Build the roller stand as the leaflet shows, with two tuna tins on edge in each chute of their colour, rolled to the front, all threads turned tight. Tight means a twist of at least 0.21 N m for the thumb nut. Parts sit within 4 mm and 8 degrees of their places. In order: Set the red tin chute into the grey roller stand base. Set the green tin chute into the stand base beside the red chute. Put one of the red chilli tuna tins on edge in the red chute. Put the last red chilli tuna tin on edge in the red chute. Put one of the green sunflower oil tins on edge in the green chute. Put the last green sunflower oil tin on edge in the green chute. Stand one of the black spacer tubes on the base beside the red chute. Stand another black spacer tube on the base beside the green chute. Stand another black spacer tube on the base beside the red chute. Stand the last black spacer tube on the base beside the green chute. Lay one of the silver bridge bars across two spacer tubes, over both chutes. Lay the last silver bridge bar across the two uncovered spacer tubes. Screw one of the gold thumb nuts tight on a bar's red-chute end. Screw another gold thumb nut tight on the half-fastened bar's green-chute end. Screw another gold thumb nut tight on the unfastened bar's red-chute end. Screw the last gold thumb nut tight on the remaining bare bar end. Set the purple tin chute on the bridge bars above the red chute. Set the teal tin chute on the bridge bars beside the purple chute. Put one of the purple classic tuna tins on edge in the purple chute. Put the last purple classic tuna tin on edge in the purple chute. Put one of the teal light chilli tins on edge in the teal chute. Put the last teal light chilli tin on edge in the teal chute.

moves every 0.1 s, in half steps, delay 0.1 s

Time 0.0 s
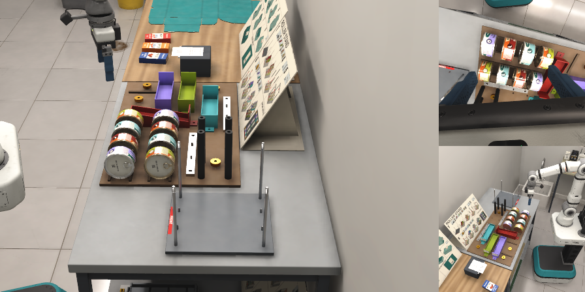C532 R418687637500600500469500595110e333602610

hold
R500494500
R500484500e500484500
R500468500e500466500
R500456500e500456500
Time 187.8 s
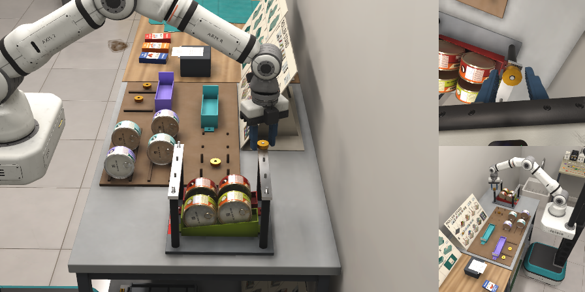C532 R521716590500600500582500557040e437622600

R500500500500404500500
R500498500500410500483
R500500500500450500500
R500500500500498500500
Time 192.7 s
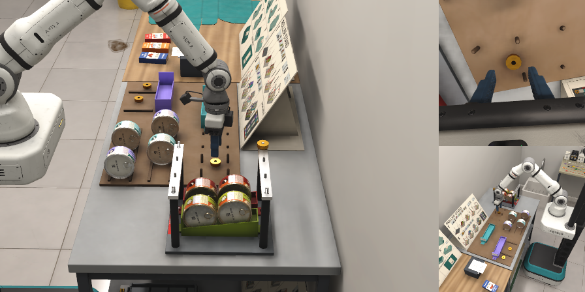C532 R491746629500600500513500599050e433616621

hold
R500498500
R500502500
R500518500
R500536500
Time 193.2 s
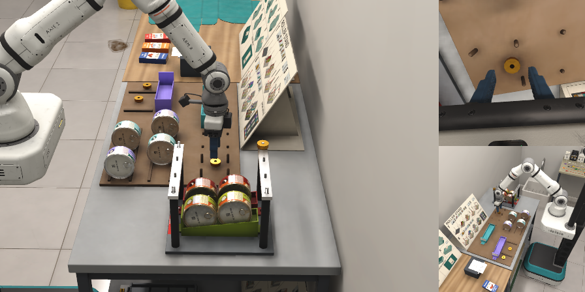C532 R491747629500600500513500599050e433617621

R502544500
R500542500
R500530500
R500516500
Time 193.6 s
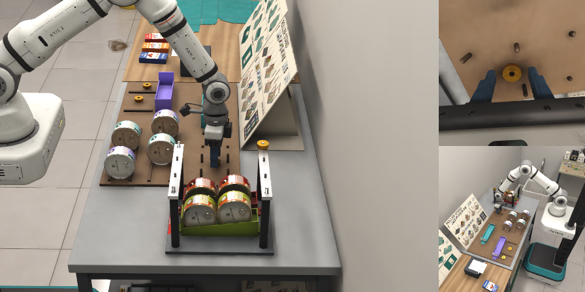C532 R491756629500600500513500599050e437623622

R500506500
R498502500
R500500500500500500473
hold
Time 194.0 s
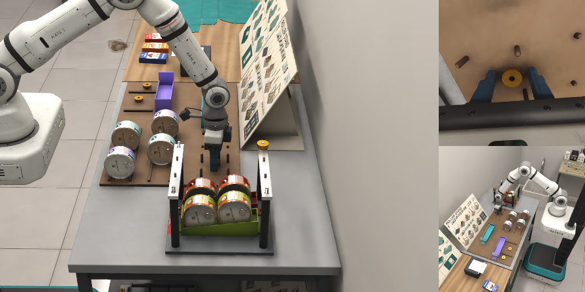C532 R491757630500600500513500599050e438624622

hold
hold
hold
hold
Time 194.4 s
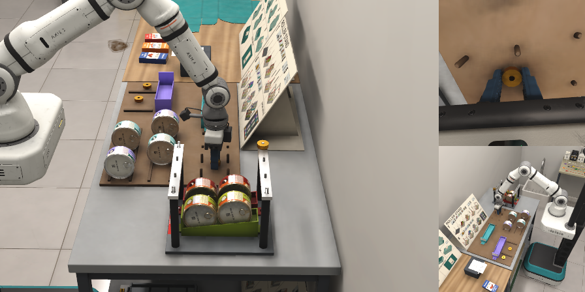C532 R491757629500600500513500599029e438624622

hold
R498500500500500500494
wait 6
R500500500
hold
hold
R500474498
R502446494500498500500
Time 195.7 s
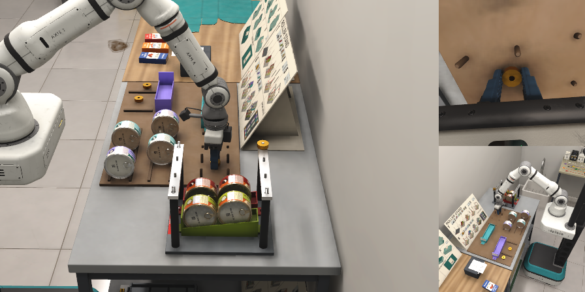C532 R491756629500600500513500599029e437622622

R506422477500492500500
R513412459500484500500
R520414438500476502500
R523422426500472502500
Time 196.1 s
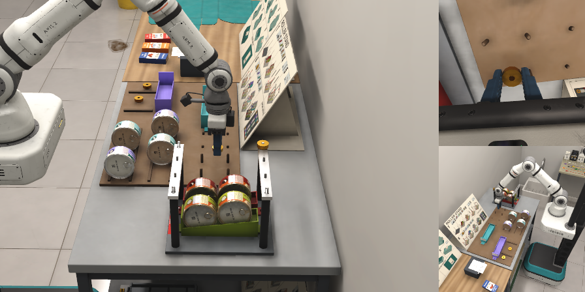C532 R494738621499600500501500600029e430613616

R527428422500472500500
R526428420500470500500
R526428420500470500500
R526430418500470500500
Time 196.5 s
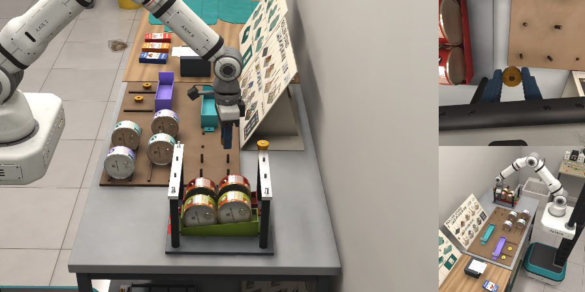C532 R500722604499600501479499598029e426608607

R528438414500468500500
R530446410498466500500
R531460406498464500500
R531470402500462500500
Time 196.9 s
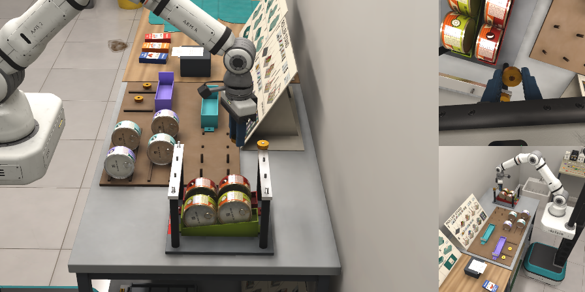C532 R506710584499600500455499589029e426609598

R531484400500462500500
R531494400500462500500
R533504399500462500500
R533508401500462498500
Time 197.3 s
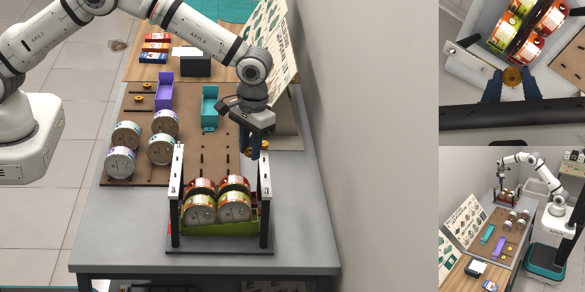C532 R514708563499600501431498573029e431618587

R529512406500464498500
R526510414498468500500
R520508436498476500500
R511506463500486498500
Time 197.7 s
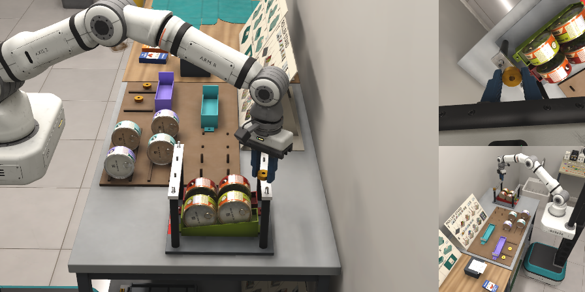C532 R520711545499600501416498554029e436631578

R505504484500494498500
R502504496
hold
hold
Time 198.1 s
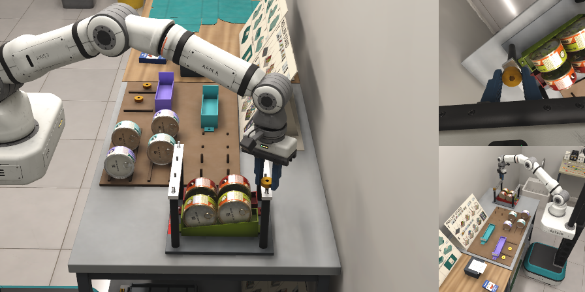C532 R521712542499600500415499552029e437633576

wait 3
R500500502
R500502502
R500504502
R500508502
